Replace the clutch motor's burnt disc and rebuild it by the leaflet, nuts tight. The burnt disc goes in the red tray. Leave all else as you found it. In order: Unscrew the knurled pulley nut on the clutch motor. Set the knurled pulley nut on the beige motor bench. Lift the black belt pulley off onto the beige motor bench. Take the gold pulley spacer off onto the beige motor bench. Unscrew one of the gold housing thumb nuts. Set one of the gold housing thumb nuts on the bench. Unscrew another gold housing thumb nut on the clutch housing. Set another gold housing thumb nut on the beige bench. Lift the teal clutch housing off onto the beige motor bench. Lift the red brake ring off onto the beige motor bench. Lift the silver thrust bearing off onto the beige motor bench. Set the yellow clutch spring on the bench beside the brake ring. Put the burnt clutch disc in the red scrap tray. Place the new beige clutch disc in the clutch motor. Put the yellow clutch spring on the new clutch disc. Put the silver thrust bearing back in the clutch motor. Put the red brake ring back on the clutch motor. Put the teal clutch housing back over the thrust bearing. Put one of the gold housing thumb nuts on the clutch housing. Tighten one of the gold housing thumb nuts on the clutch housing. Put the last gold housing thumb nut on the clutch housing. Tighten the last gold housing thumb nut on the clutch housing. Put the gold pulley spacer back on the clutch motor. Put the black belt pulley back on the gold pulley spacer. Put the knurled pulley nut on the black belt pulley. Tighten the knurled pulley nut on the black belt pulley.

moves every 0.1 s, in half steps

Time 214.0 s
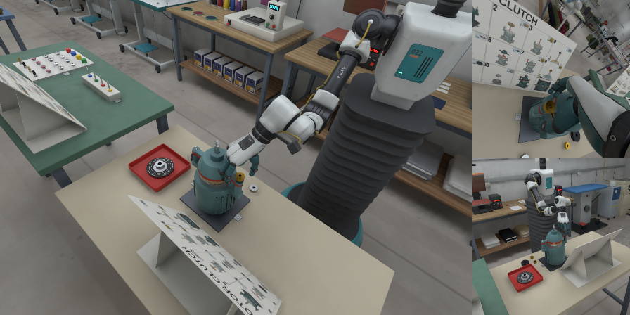C546 R514636364500600500411500455066t515506624i524587625m506586625r490542560l478540554e583623428

R504496503500408502500t500497500r500498505l500501504
R502496502500400502500r500499504l501499504
R504496503500400500500l501499504
R502494498498406500500r500500502
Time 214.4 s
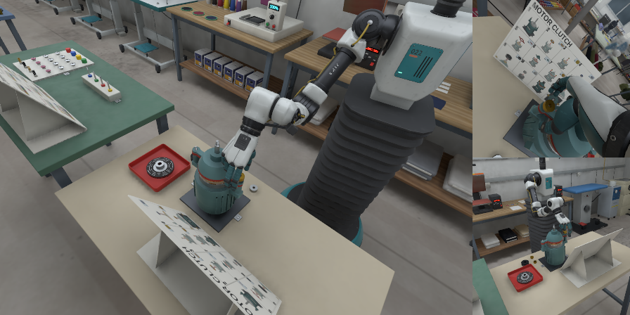C546 R514636365499600501448501415069t515505624i524588625m506588625r490540565l479539558e573623439

R502492490498436500500
R499494482
R497494477
R497494477
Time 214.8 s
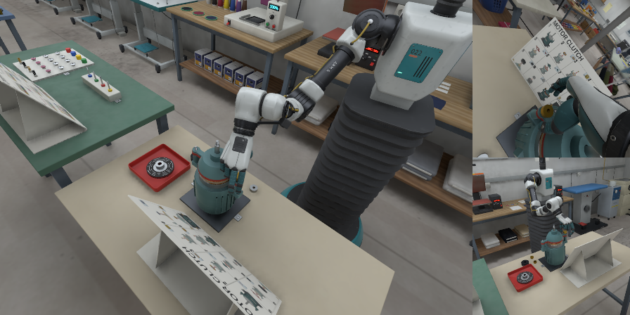C546 R513636361499600500473500404069t515505624i524588625m506588625r490540566l479539559e568619439

R498494486500500500500
hold
hold
hold
hold
